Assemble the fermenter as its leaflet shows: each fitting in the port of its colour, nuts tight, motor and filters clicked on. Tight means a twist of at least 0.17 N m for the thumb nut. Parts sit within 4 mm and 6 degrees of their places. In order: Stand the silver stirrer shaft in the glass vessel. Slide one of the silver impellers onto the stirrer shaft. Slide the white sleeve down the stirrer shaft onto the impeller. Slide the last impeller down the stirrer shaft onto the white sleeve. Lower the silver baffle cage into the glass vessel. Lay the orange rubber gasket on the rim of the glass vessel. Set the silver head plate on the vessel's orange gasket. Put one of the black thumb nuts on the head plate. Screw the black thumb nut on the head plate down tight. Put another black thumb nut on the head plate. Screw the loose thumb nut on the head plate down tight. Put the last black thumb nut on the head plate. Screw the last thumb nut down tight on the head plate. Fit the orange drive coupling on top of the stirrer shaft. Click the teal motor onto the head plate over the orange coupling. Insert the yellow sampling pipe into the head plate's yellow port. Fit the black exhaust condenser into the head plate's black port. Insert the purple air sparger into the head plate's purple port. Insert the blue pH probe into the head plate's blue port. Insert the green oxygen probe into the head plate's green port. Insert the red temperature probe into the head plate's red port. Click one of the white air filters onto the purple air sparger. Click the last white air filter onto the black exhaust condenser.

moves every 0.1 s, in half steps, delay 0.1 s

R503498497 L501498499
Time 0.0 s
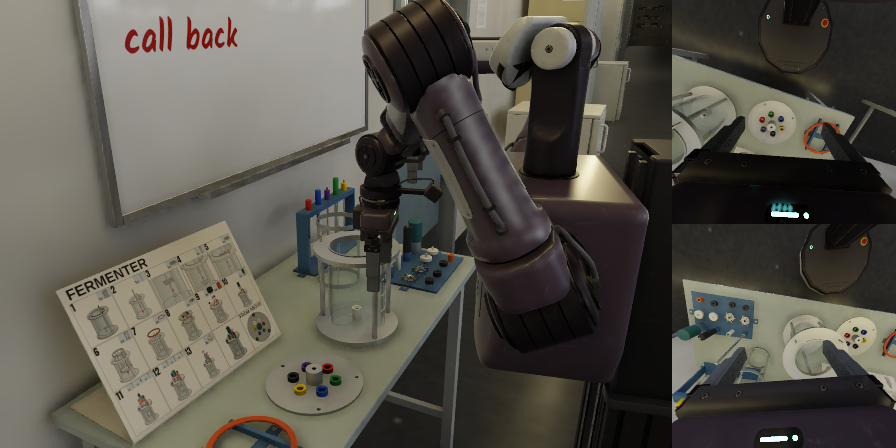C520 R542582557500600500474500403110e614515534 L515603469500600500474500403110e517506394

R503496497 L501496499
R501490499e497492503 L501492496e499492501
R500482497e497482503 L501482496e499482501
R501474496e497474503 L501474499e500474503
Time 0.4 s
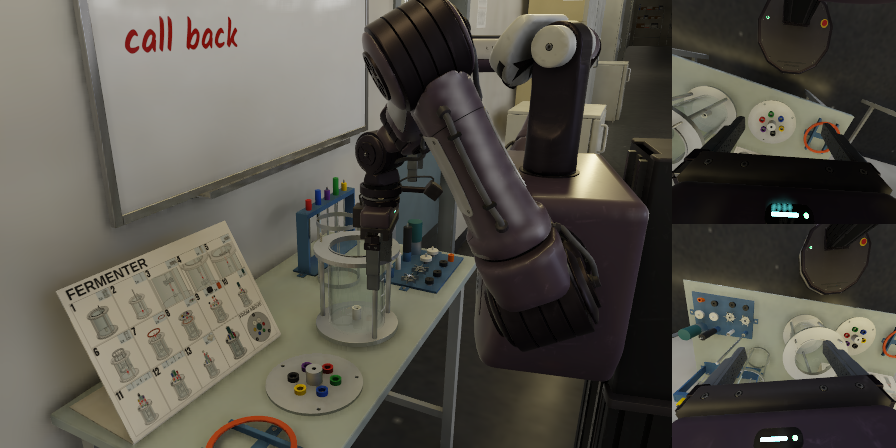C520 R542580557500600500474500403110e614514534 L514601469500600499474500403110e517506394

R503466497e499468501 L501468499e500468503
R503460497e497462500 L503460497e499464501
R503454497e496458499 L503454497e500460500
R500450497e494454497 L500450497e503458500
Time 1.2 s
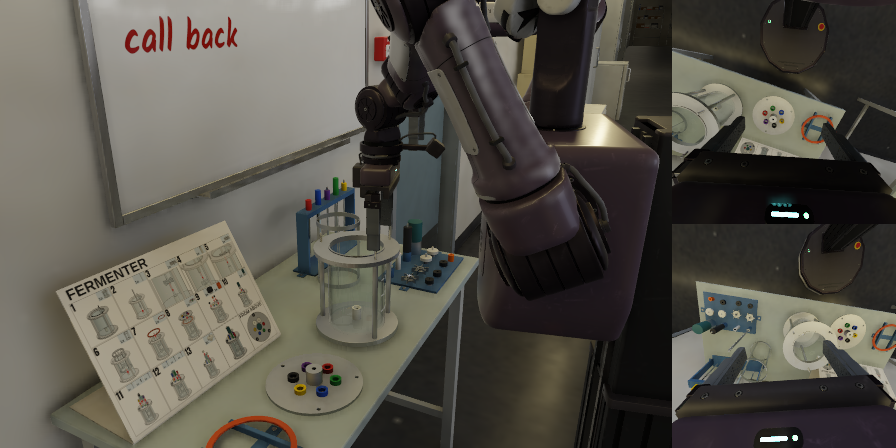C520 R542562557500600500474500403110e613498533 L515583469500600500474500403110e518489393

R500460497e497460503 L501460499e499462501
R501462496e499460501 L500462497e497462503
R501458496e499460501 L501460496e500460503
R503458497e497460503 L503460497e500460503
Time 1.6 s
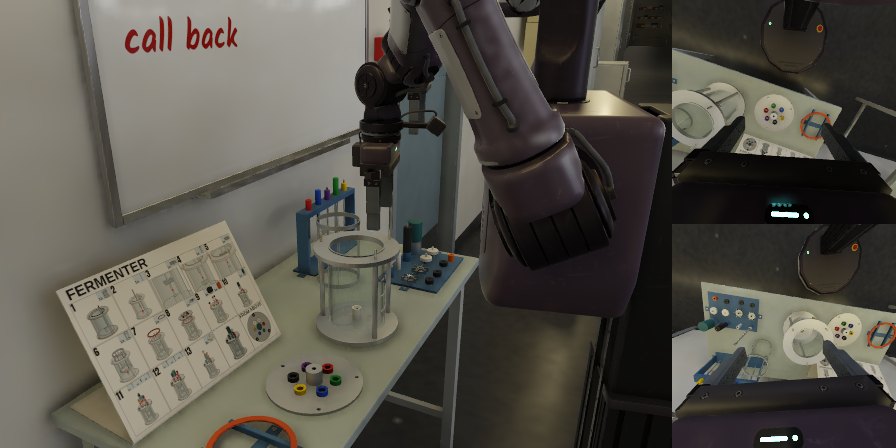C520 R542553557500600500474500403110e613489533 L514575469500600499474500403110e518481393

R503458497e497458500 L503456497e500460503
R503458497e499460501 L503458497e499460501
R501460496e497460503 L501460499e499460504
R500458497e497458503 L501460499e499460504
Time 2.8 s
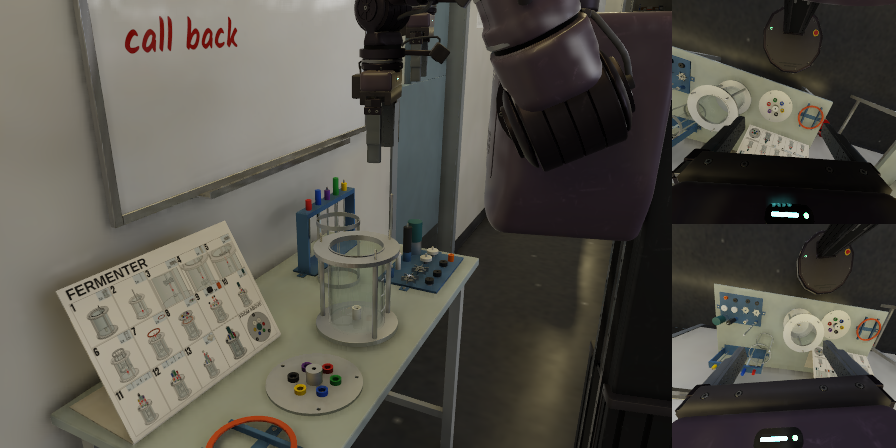C520 R542526557500600500474500403110e613462533 L514547470500600500474500403110e518453393

R501462496e497460503 L503462497e499462504
R503460497e497460503 L501460496e497460503
R503458497e497460503 L501458496e500460503
R501458496e497460503 L503460497e500460503
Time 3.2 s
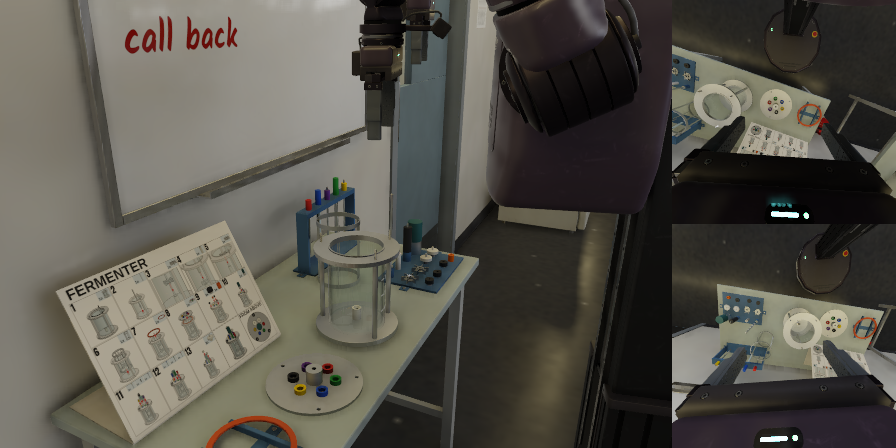C520 R542517557500600500474500403110e613453533 L514539469500600499474500403110e518445393

R501458496e496460502 L503460497e499460504
R503462497e497460503 L503462497e499462504
R503466497e500464506 L503468497e496462504
R503474497e499470507 L501476496e494470506
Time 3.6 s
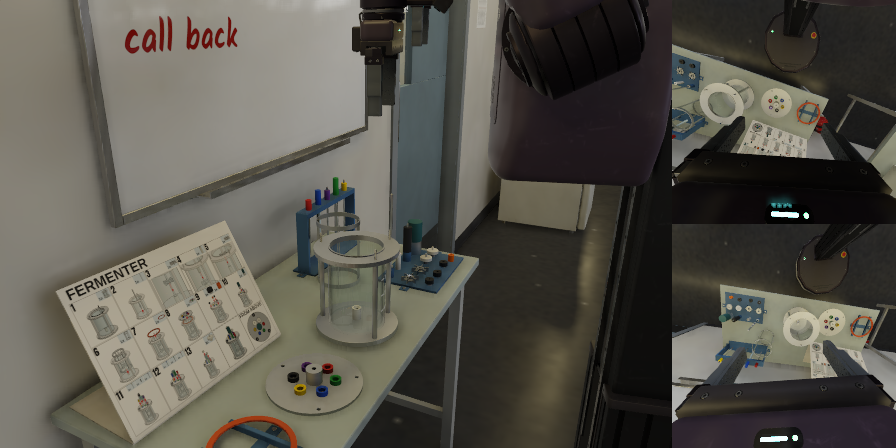C520 R542509557500600500474500403110e613444533 L515530470500600500474500403110e518436393

R503484497e499480504 L500484497e496482504
hold
R500496497 L503496497
hold
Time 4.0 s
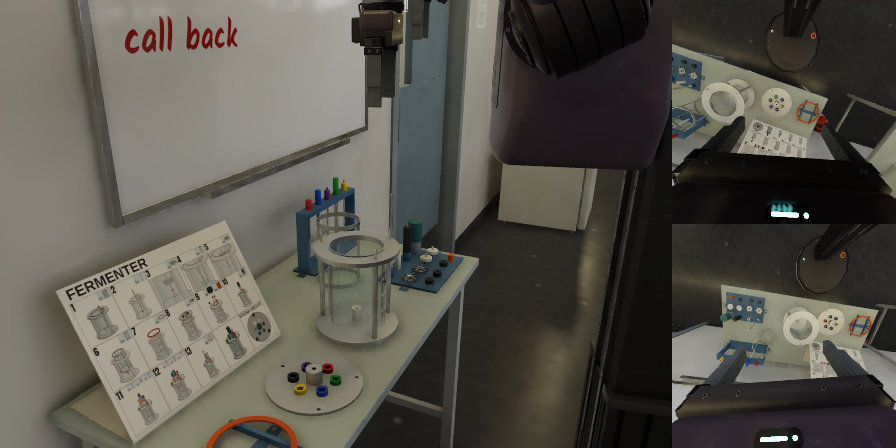C520 R542507557500600500474500403110e614440534 L514528470500600499474500403110e517431394

hold
hold
L480510484500490500460
L455522469500478500460
L439530453500470500460
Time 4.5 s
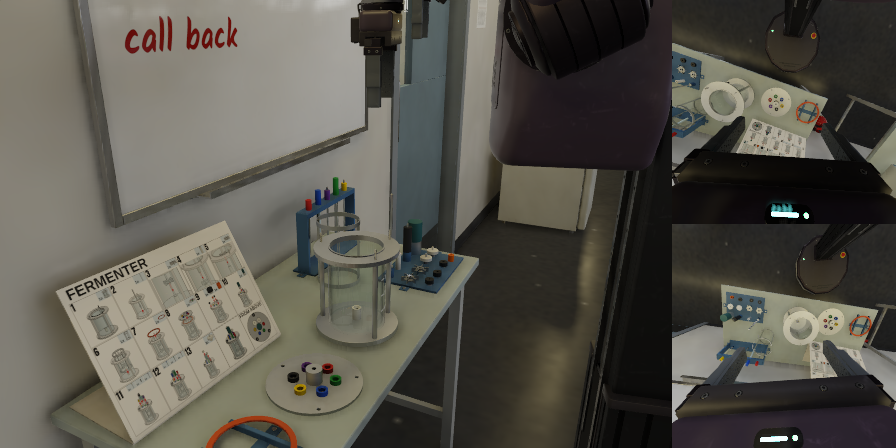C520 R542506557500600500474500403110e614440534 L513528469500600499477499403110e516432393

L431534445501464501500
L431536439501462501460
L436538436500462500460
L442538434500464500470
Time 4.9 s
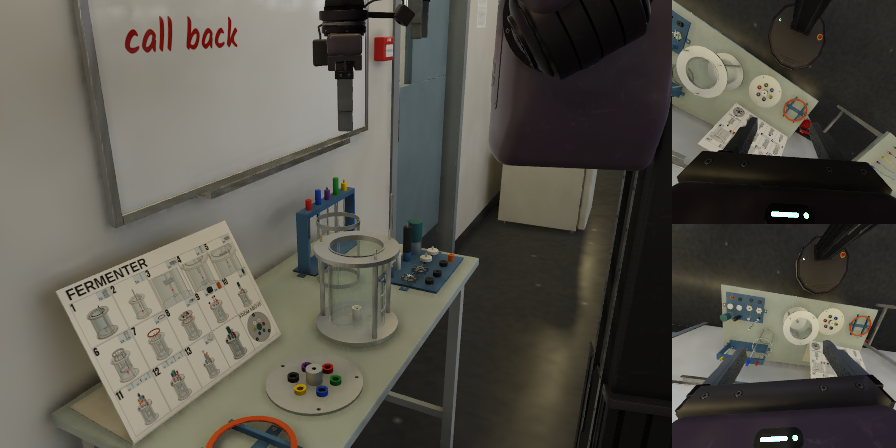C520 R541506557500600500474500403110e613440534 L498536458500600500503500400070e510435386

L445536431500464503500
L450536428500462503500
L453536425500462500500e473534450
L456536422500462500500e467548439
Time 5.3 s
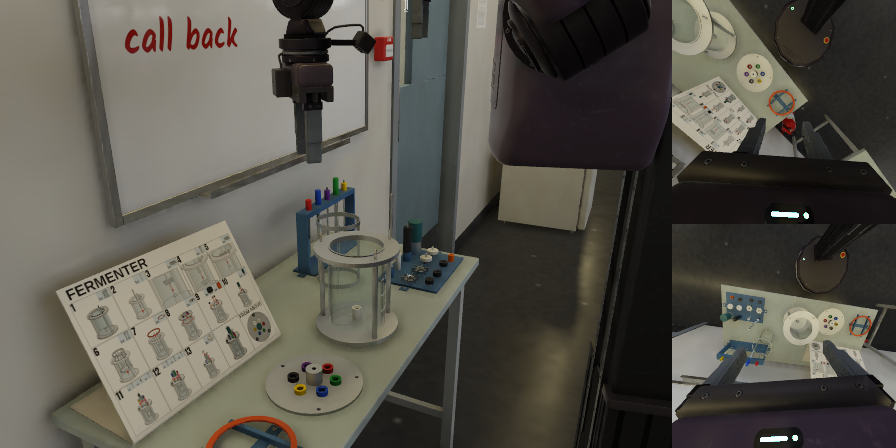C520 R541506557500600500474500403110e614440534 L485545443500600500532500405044e505441376

R501498496 L460538420500462500500e467562430
L464538419499464501500e470574424
L470536416499464501500e484570427
L475536416499462501500e497562431
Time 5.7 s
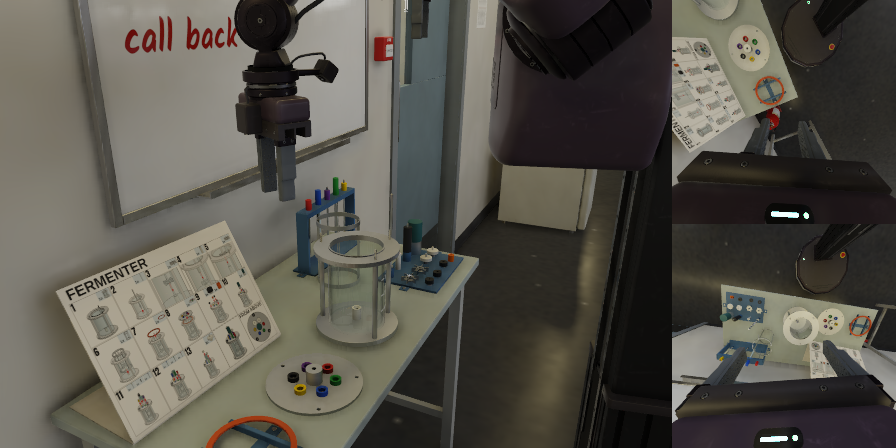C520 R541506557500600500474500403110e614440534 L475554426500600500558500418040e498454360

L480538414500462500500e508558430
L485536414500464500500
L489536415499464501500
L494536414499462501500
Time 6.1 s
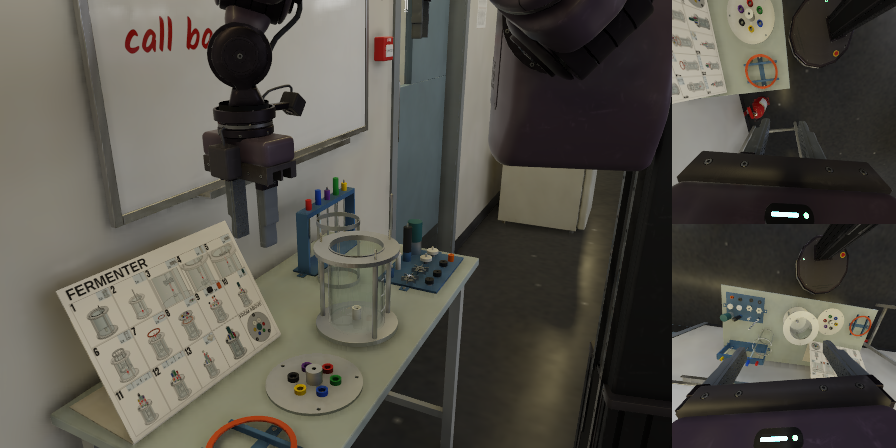C520 R541506557500600500474500403110e614440534 L470562407501600500579500438040e500467344

L498538415499462501500
L504538415499464501500e541562440
L508536416500464500500e547570442
L512536418500464500500e554566446
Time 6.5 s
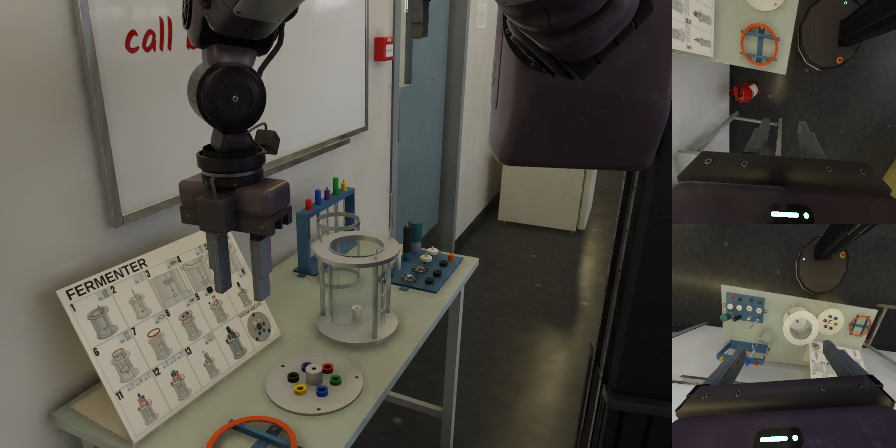C520 R541506557500600500474500403110e614440534 L469571388500600500593500463040e509478330

L517534425500466500500e553560459
L516526440499474501500e545548471
L512518462499482501500
L507508481500490500500
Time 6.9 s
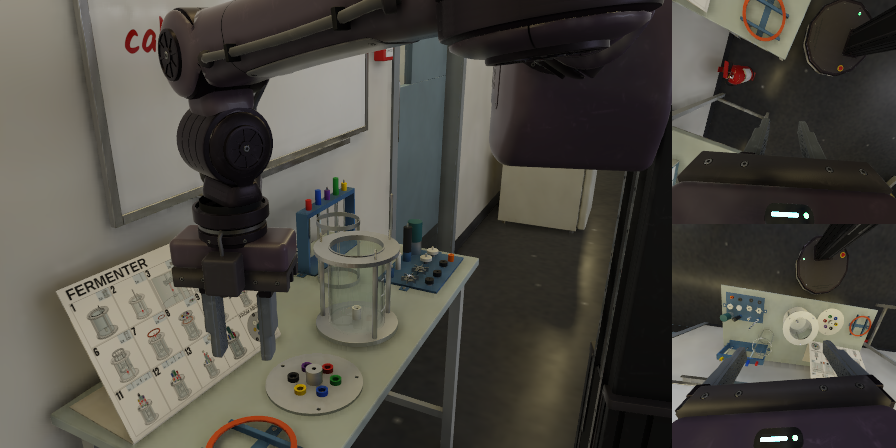C520 R541506556500600500474500403110e614440534 L472578372500600501599500487040e521492320

L504502496
hold
hold
hold
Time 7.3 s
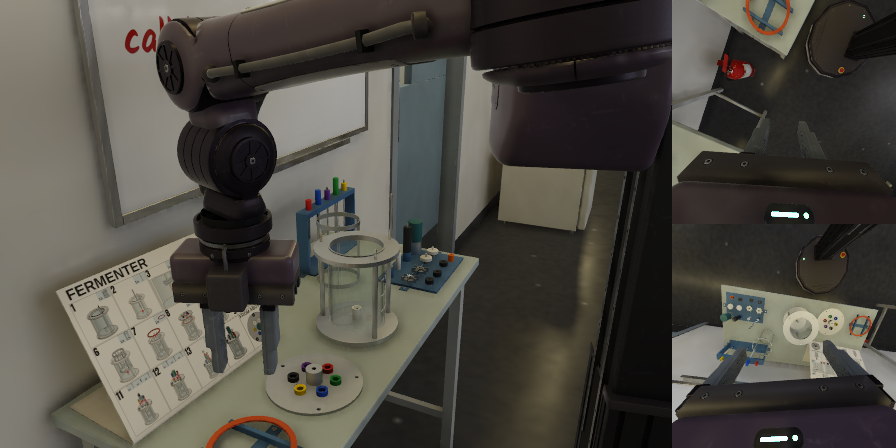C520 R541506557500600500474500403110e613440534 L473580369500600501600500492040e523494319

hold
L503496500
L504496501
hold
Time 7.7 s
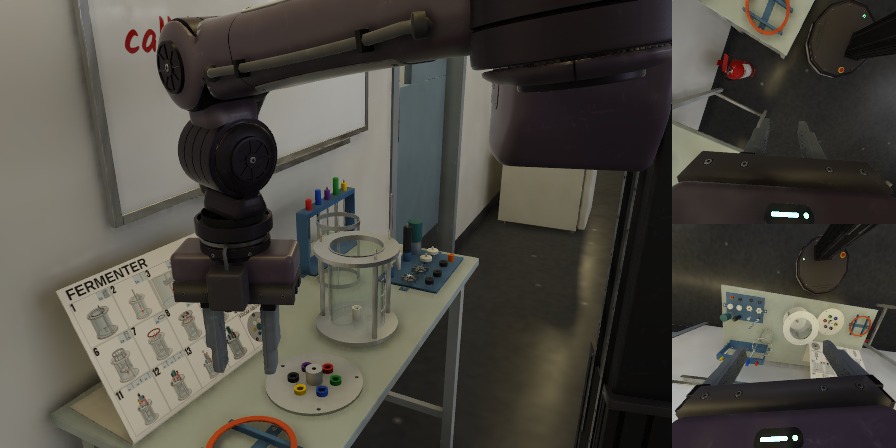C520 R541506557500600500474500403110e614440534 L473579369500600500600500491040e523494319

L503498500
hold
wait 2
R506502503499500501500
R507510510497502503500
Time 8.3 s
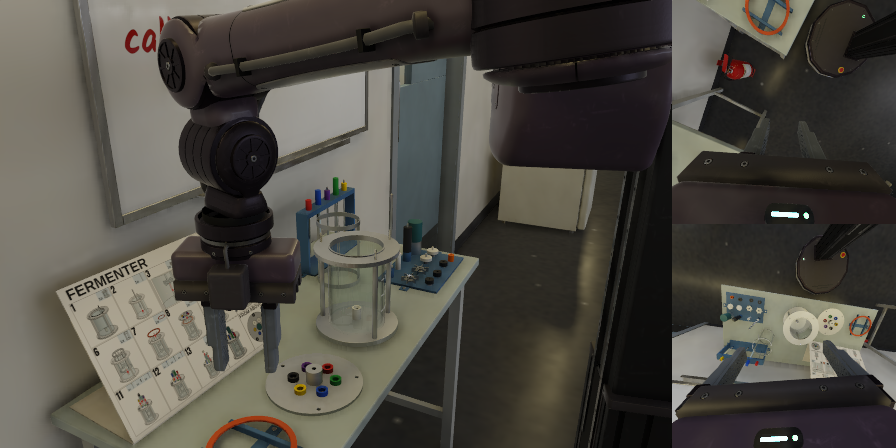C520 R541506557500600500474500403110e614440534 L473579369500600501600500491040e523494319

R508518518497504506500
R509526522496504507500
R511534527493504507500e516536532
R511546529492504509500e517546541
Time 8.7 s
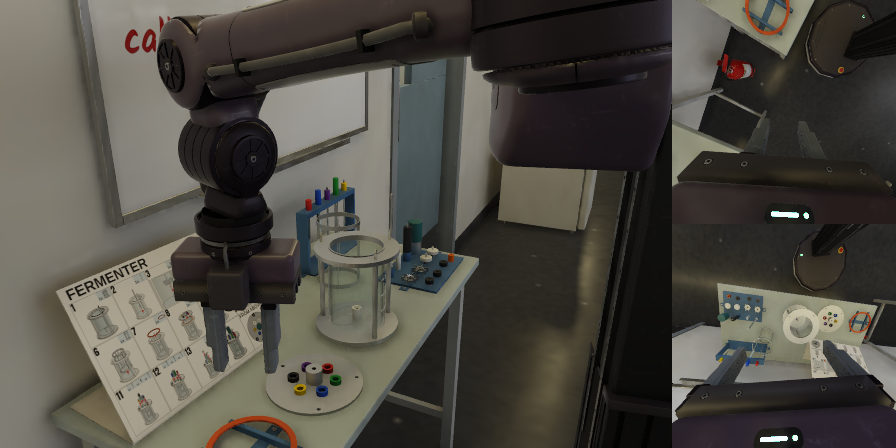C520 R542510560497600497472497404110e616443537 L473579369500600501600500491040e523494319

R508558530489504509500e518552542
R503568525489502509500e515558545
R499578518489500509500e511568546
R492586509487498507500e505574549
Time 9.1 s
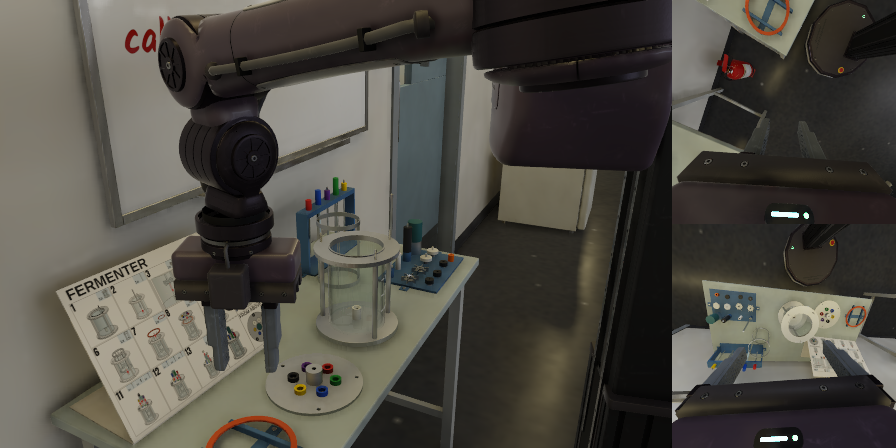C520 R544523566490599489470487405110e621455546 L473579369500600501600500491040e523494319

R483594500487496507500e497578550
R474600489489492506500e487580548
R468604475492490503500e477582547
R462602464493486502500e464580546
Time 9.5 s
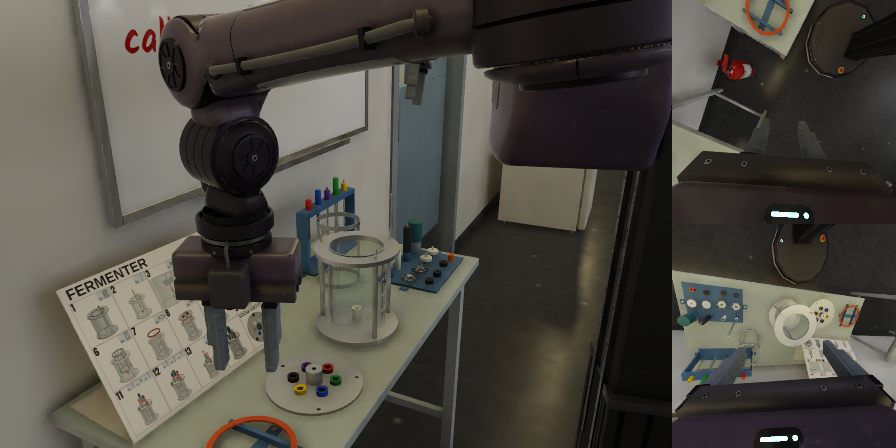C520 R540544567485597479475476406110e620472557 L473579370500600500600500491040e523494319

R455598454496482502500e452578542
R453592447497478500500e444570538
R453584442501476499500e434560534
R455578440506474500500e429550529
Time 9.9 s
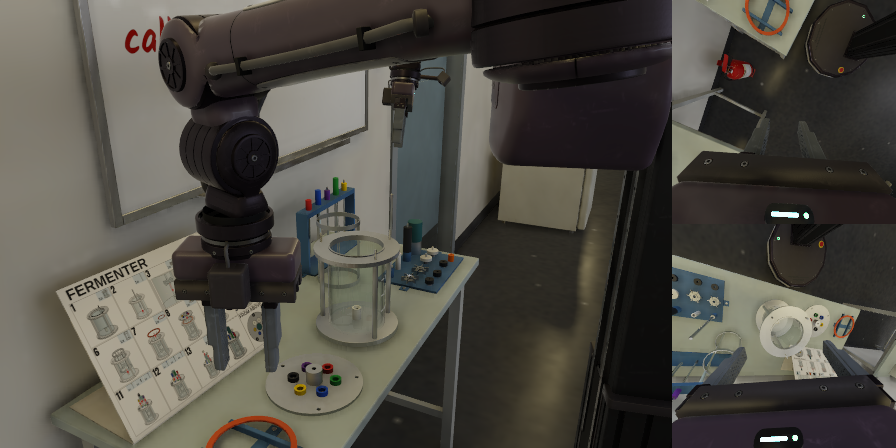C520 R530566557488595473488471405110e610489566 L473579370500600500600500491040e523494319

R458568443508472500500
R462558447511472500500
R466552454514472500500e422524512 Le497498503
R472544462516472498500e422512509
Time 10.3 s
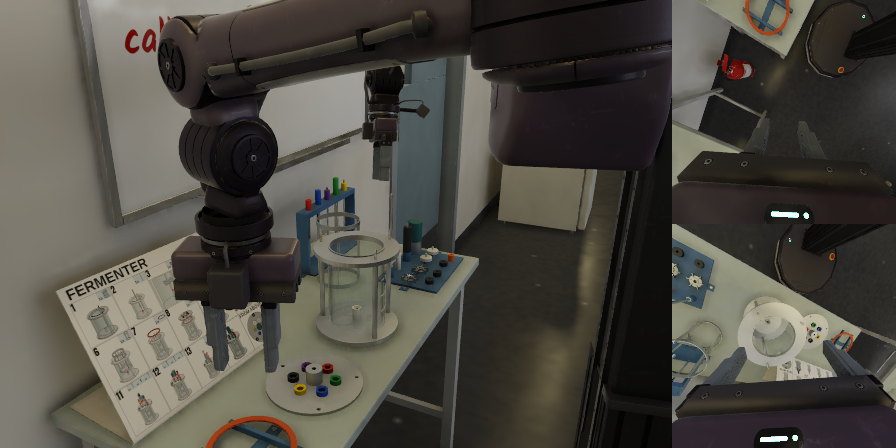C520 R519582545495597476508477403110e594499571 L473579369500600500600500491040e524494319

R477534472517474500500e429506505
R481528479517478500500e438500502
R483522486517480500500e443496499
R487516493516482501500e450492497
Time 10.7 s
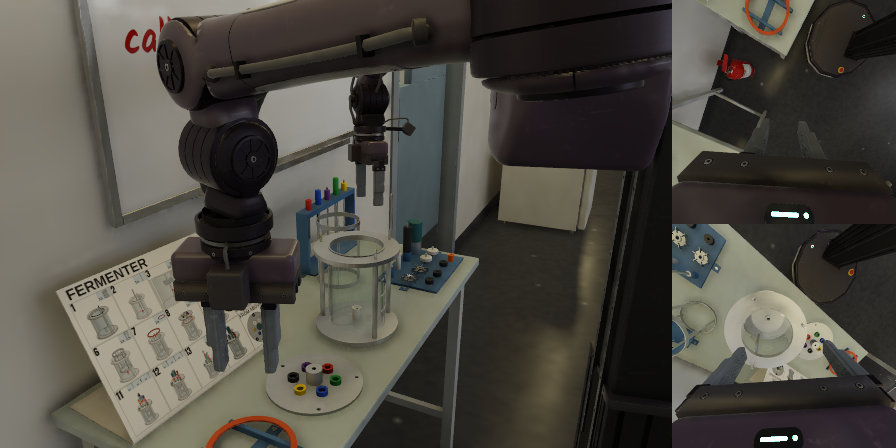C520 R513591538500599488527489404110e580500572 L473579369500600501600500491040e524495319

R491512497513486501500
R493508499510488501500
R499506499506492500500
R500502500503498500500
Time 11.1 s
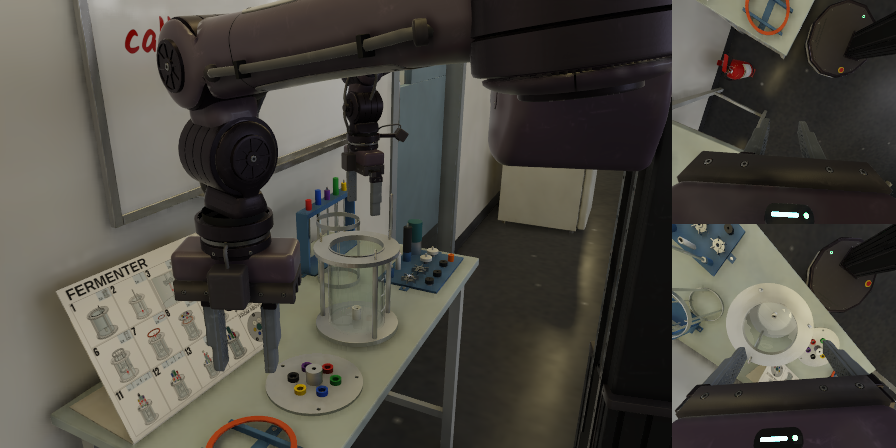C520 R510594537500600498538498408110e572499571 L473579369500600501600500491040e524495319

R501500501503500500500
R503498500
hold
hold
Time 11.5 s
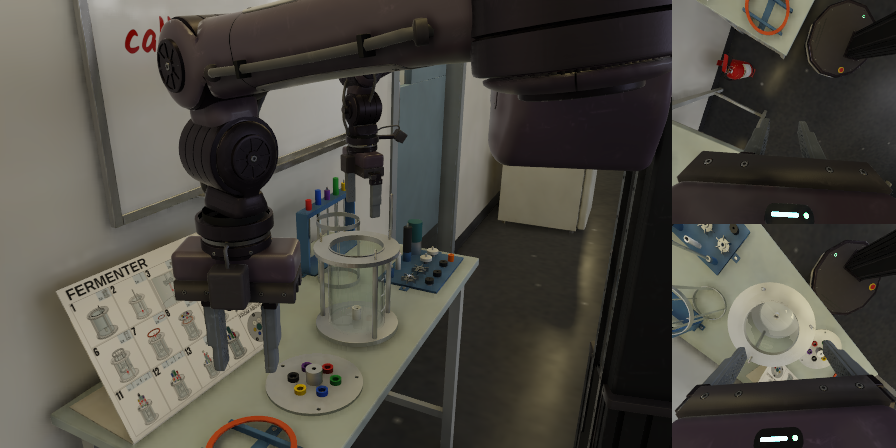C520 R510595537500600500539500408110e570499571 L473579369500600501600500491040e524495319

hold
hold
R504498501
hold
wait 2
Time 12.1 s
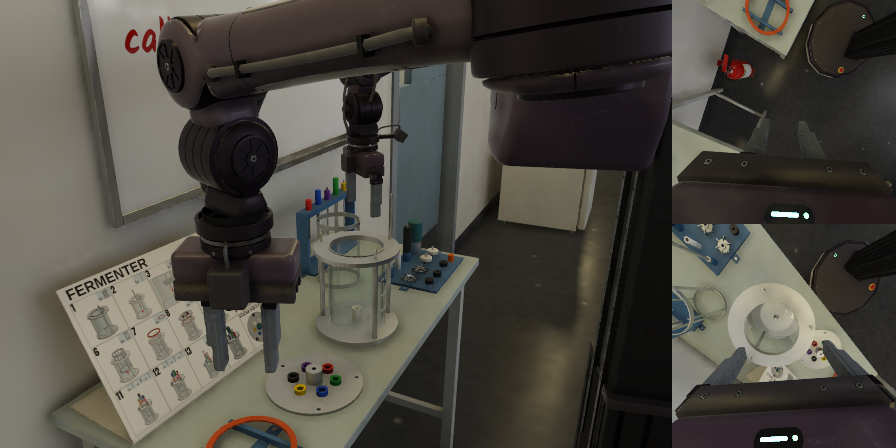C520 R510594538500600500539500408110e571499571 L473579369500600501600500491040e524495319

B500498499
B502491496
B504480492
B506469488
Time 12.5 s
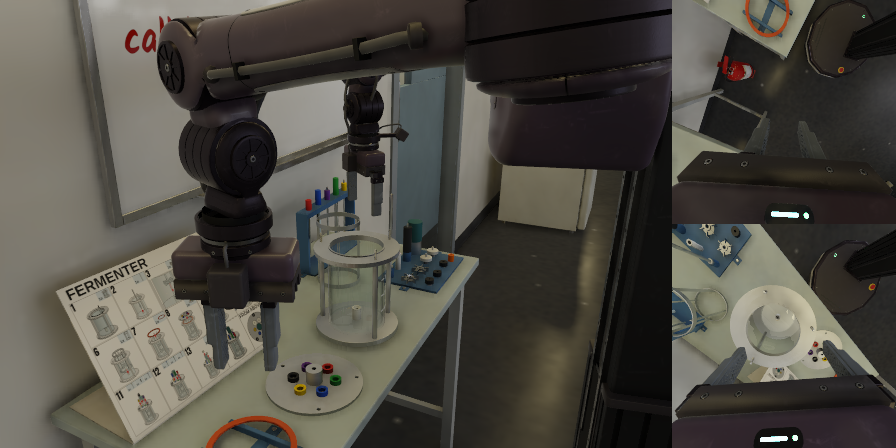C520 R511594540500600501539501408110e571499572 L472580372500600501600500491040e523495321

B507459484
B508451480
B509446478
B510443477
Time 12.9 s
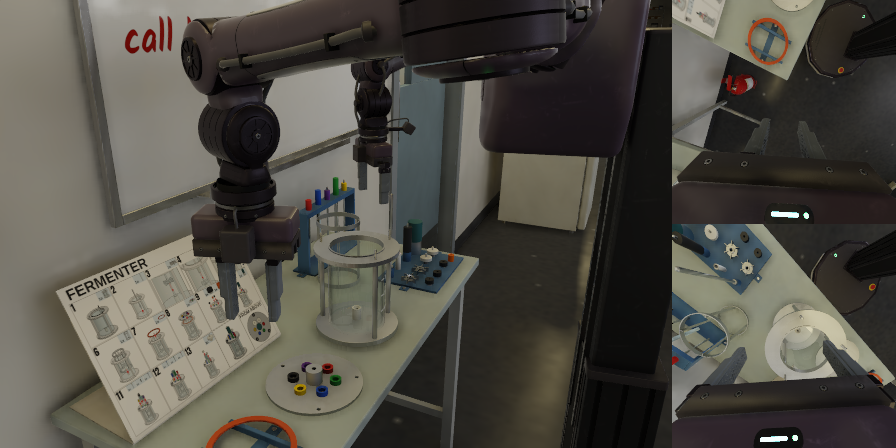C520 R519595564500600500534500406110e580499590 L471579399500600500599500485040e519495341

B509443477
B509446478
B508451480
B507458483
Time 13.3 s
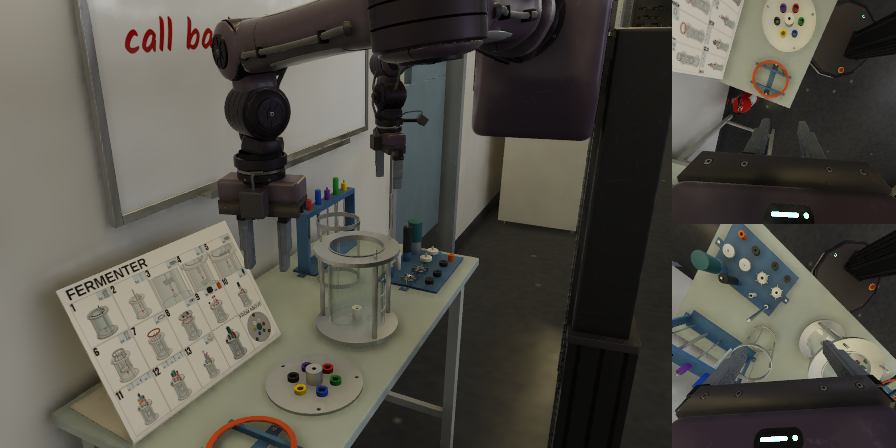C520 R531595594500600500527500404110e593499616 L472579432500600500598500478040e516495371

B506466486
L500500493500500500500 B504477490
B502489495
hold
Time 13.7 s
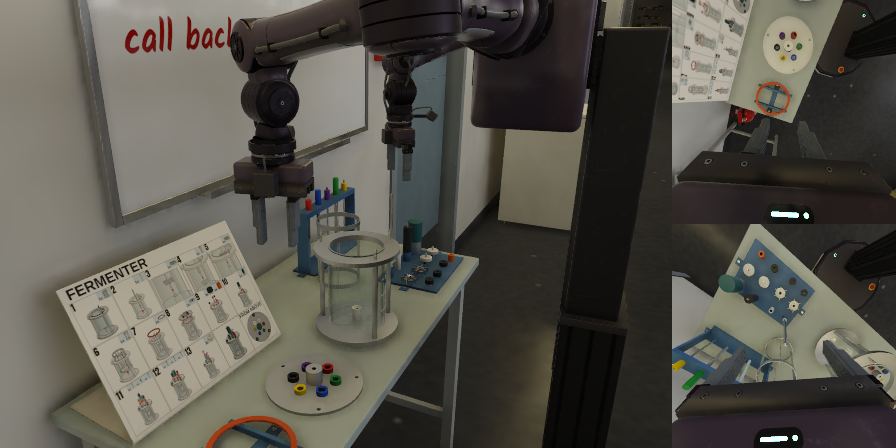C520 R538595610500600500523500403110e603499631 L473579450500600500597500475040e514495390

hold
hold
L503498502
hold
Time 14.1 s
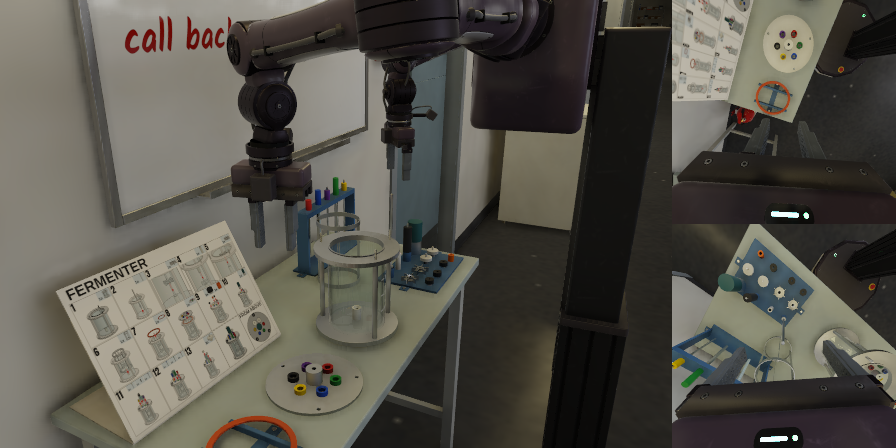C520 R538594607500600501523500403110e603499631 L472580448500600500597500475040e514495390

hold
hold
hold
hold
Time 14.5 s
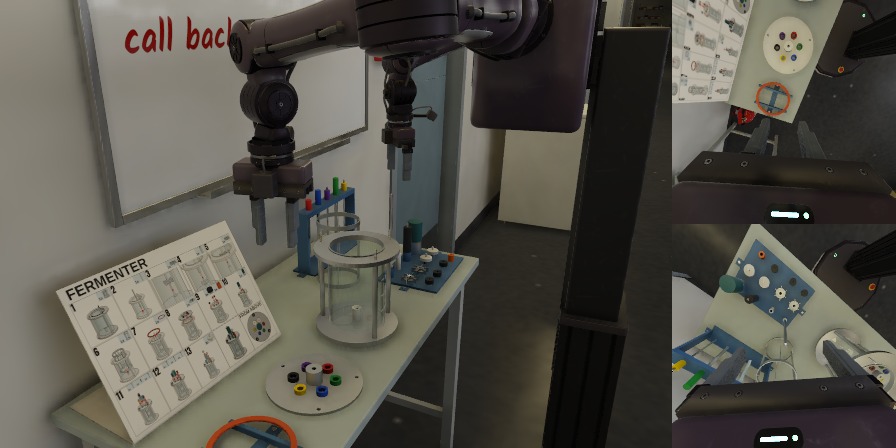C520 R538595609500600500523500403110e603499631 L473579450500600500597500475040e514495391

hold
hold
hold
hold
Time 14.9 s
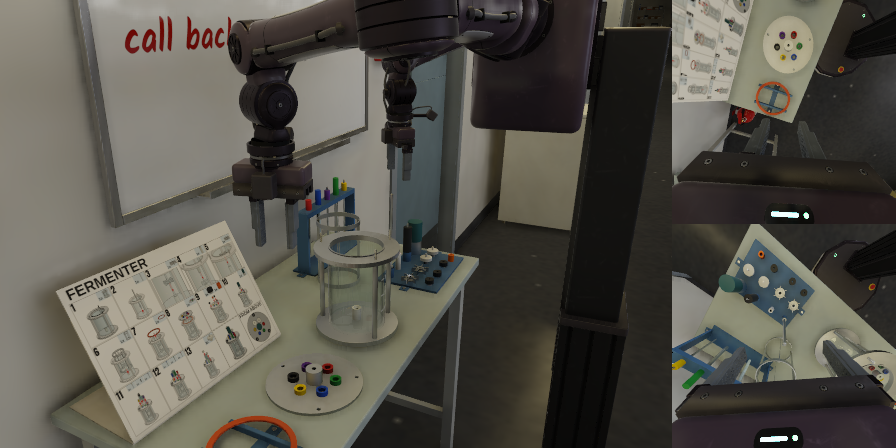C520 R538594608500600500523500403110e603499631 L472579449500600500597500475040e514495391

hold
R494522498500496500460
R484546494500494500460
R483556493500494500460
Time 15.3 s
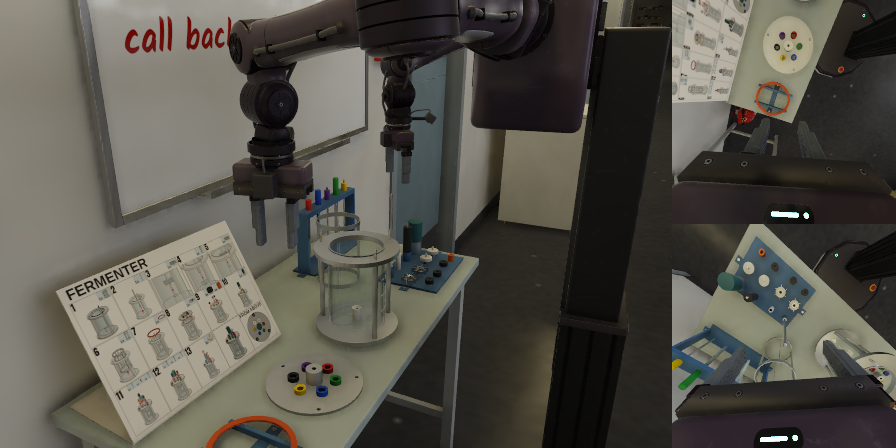C520 R537598608500600500525500403110e602500631 L473579449500600500597500475040e514495391

R484560494499494502500
R492560497501496503460
R501558498502500501460
R504556501500500500460
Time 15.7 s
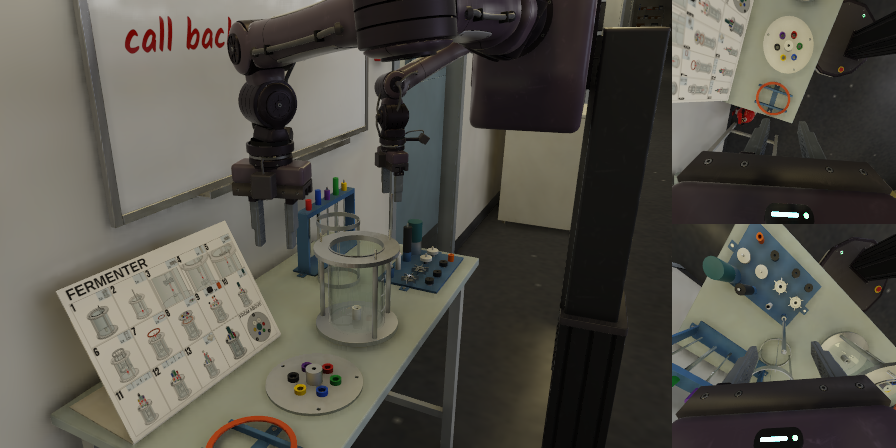C520 R534611607500600500528500404069e595505630 L472579449500600500597500475040e514495391

R503554499499500502465
R501546498e477514494
R503536499
R500518500
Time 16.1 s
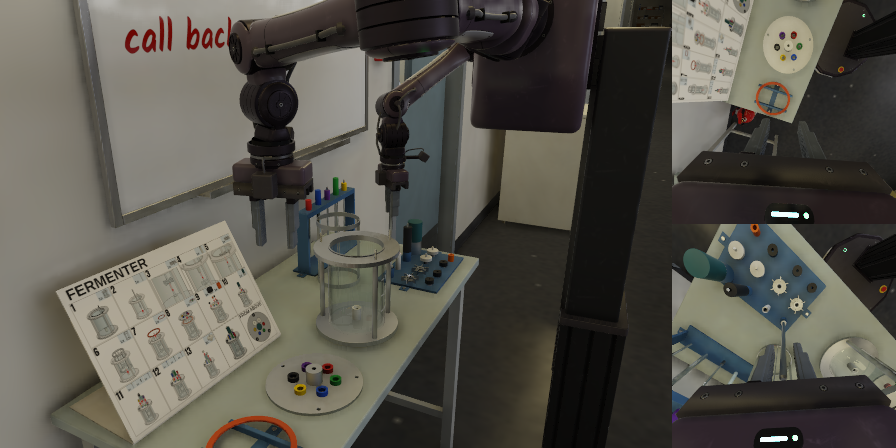C520 R534623607500600500528500404026e591509629 L473579449500600500597500475040e514495391

R503506499
hold
R504498501500500500474
hold
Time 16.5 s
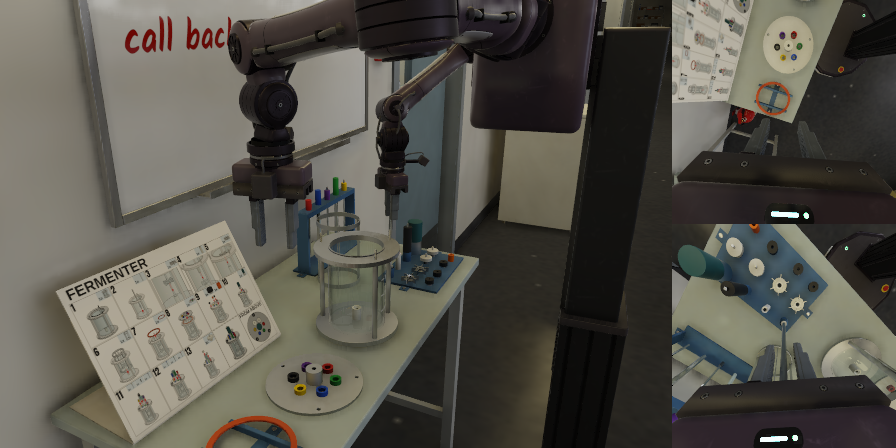C520 R534625607500600500528500404026e590510629 L473579449500600500597500475040e514495391

hold
R500498500
hold
hold
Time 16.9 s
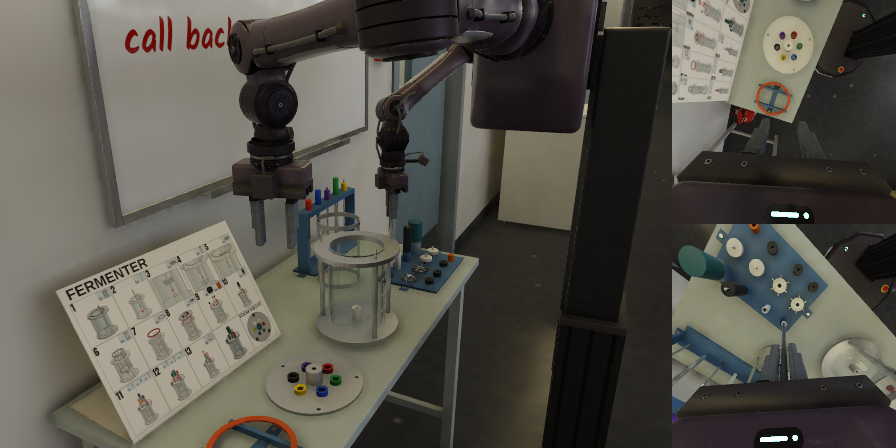C520 R534625608500600500528500404008e590510629 L472579449500600500597500475040e514495391

hold
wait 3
R503468499
R501434498
R494412491
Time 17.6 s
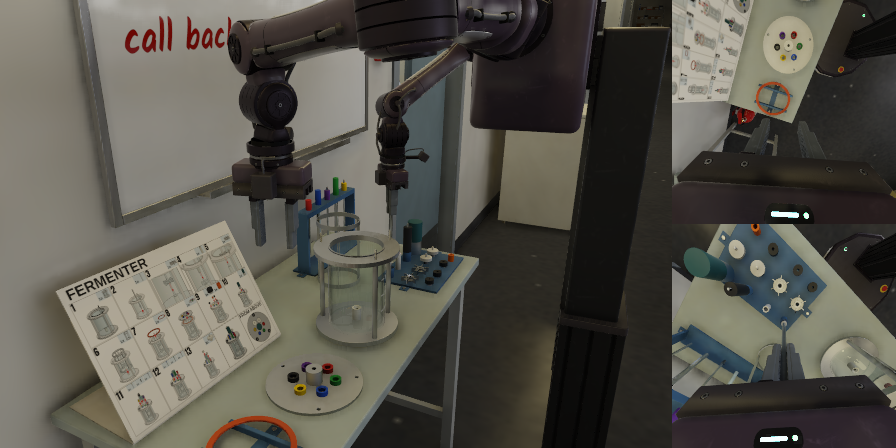C520 R534620608500600500528500404007e591509629 L472579449500600500597500475040e514495391

R485402480
R475402469
R466408461e463468497
R460412452e448458494
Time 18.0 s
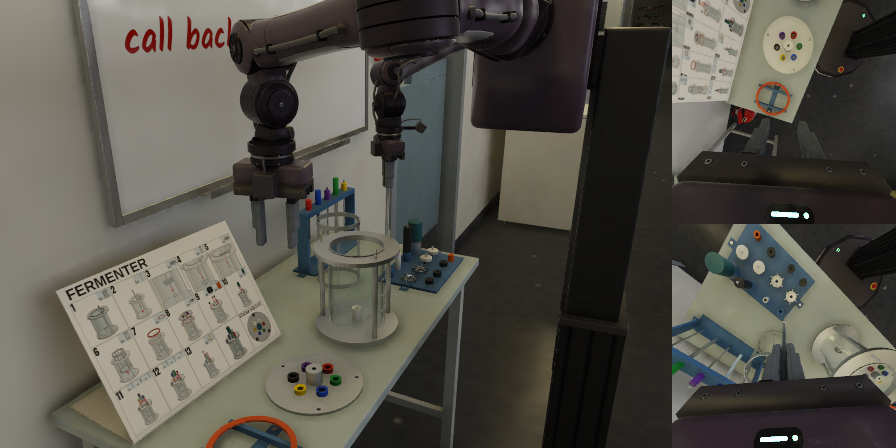C520 R529599603500600500528500404007e593503630 L473579449500600500597500475040e514495391

R459416443e438448488 Le496496502
R460422437e435436483
R462424434e433428474
R464432428e432422464
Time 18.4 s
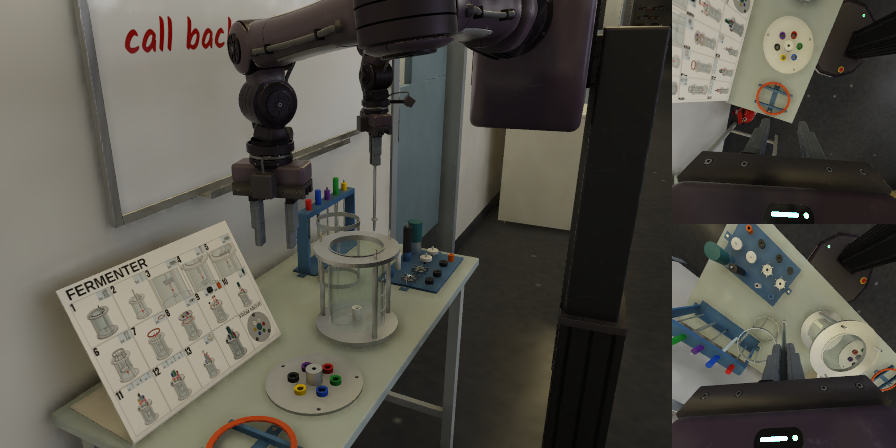C520 R520581590500600500528500404007e581491628 L472579449500600500597500475040e514494391

R464440421e430418450
R467450413e430434446
R471464406e430462446
R475482401e429486445
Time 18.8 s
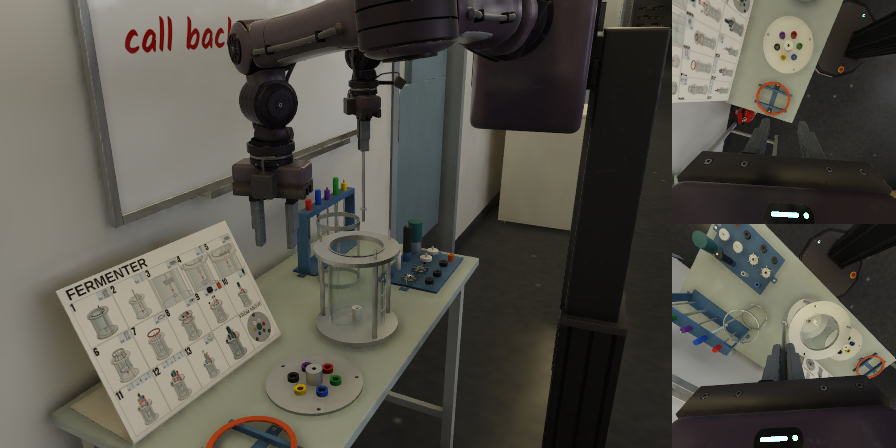C520 R512569571500600500528500404007e566475618 L472579449500600500597500475040e514495391

R480496400e428500442
R488512400e431510442
R495530407e435520442
R499562441e450538459
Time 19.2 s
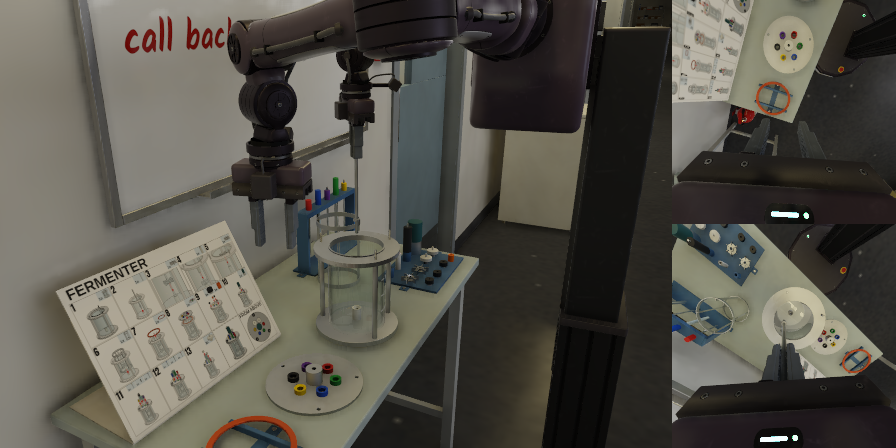C520 R507570549500600500528500404007e550473606 L472579449500600500597500475040e514495391

R503590478e466556479
R503602499e475570490
R503604507
R504596505
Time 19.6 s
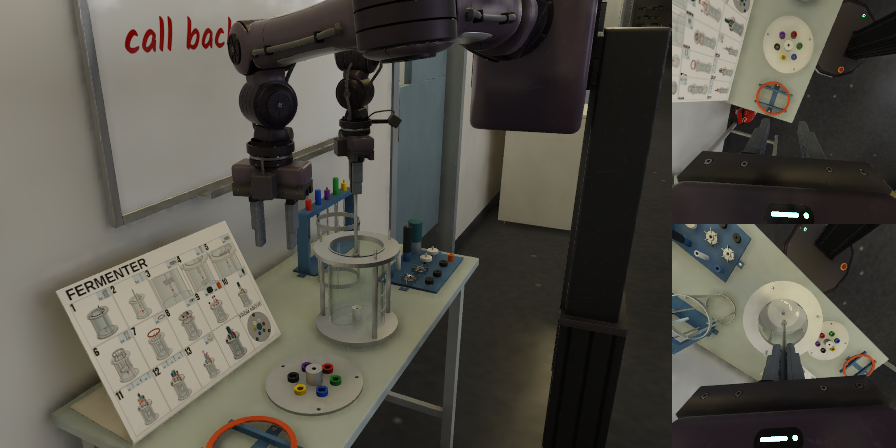C520 R507590543500600500528500404007e542484600 L472579449500600500597500475040e514495391

R504586501
R504572501
R504556501
R503530502
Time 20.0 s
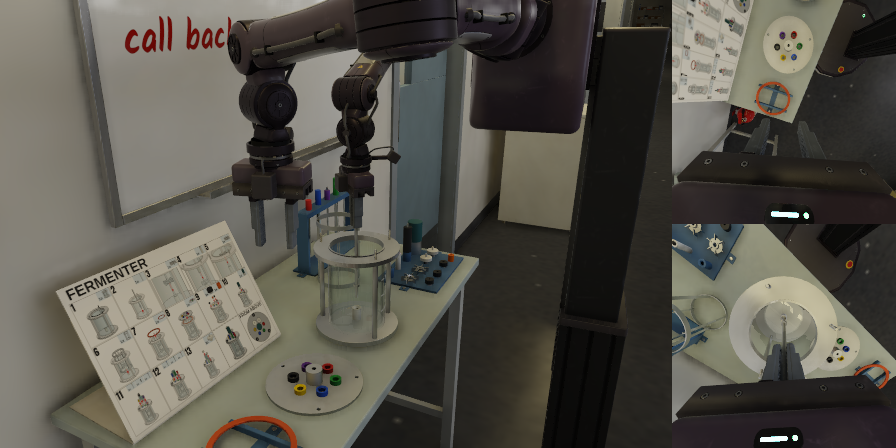C520 R507608544500600500528500404007e539497597 L472579449500600500597500475040e514495391

R503508502
hold
hold
hold
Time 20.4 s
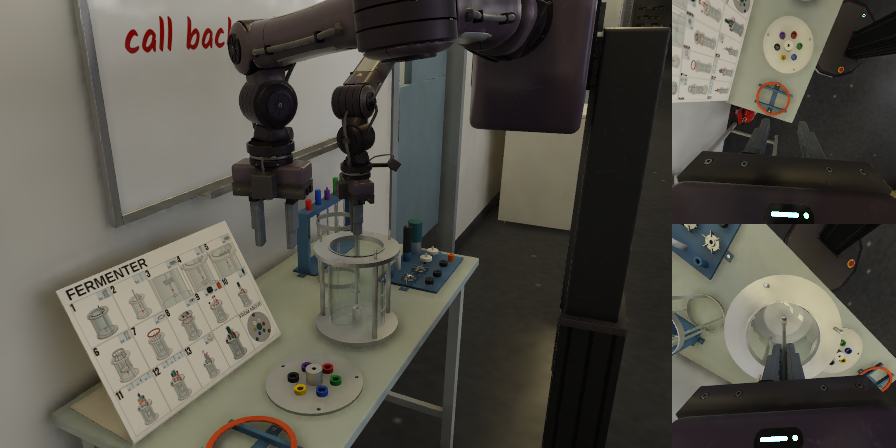C520 R507611544500600500528500404007e539500597 L472579449500600500597500475040e514495391

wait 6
R503498502
hold
hold
R503510502
R505522503e496508492
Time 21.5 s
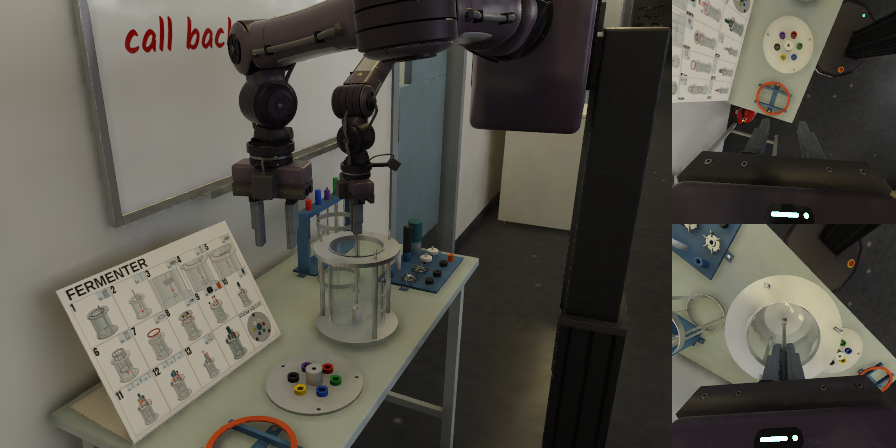C520 R507611544500600500528500404007e539500597 L472579449500600500597500475040e514495391

R505528503
R502530501
R504532501
R504528501
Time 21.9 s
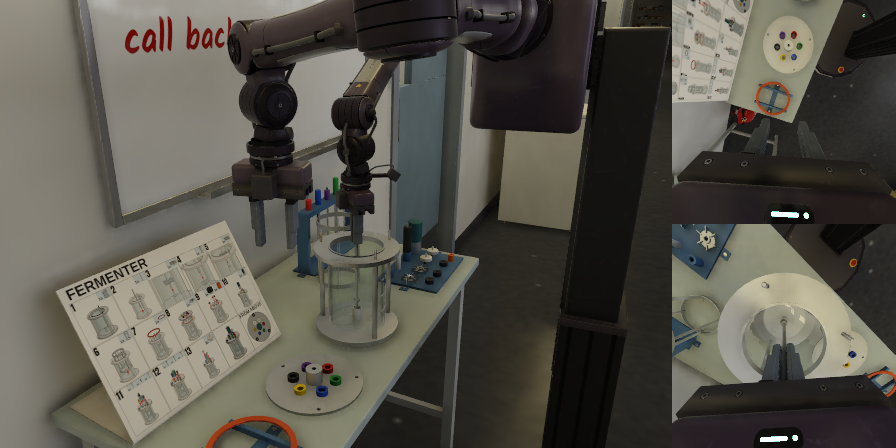C520 R507618544500600500528500404007e538503595 L472579449500600500597500475040e514495391

R504516501
R503504502
hold
hold
R502498501500500500519
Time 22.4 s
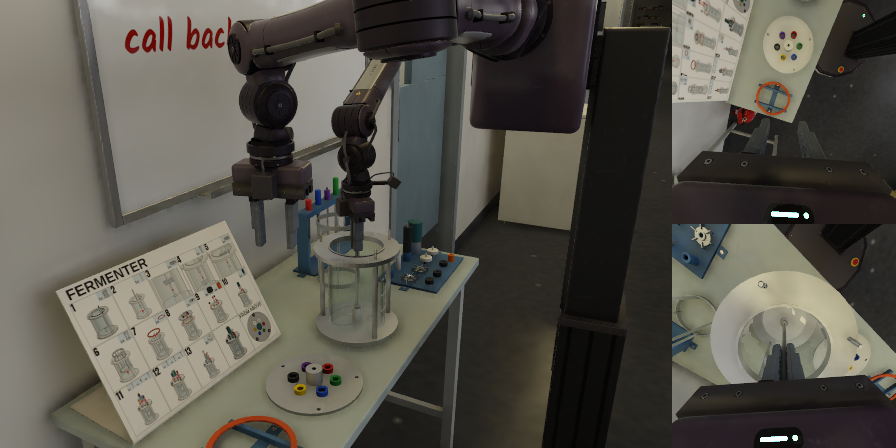C520 R507621544500600500528500404007e538506595 L472579449500600500597500475040e514495391

hold
hold
hold
hold
hold
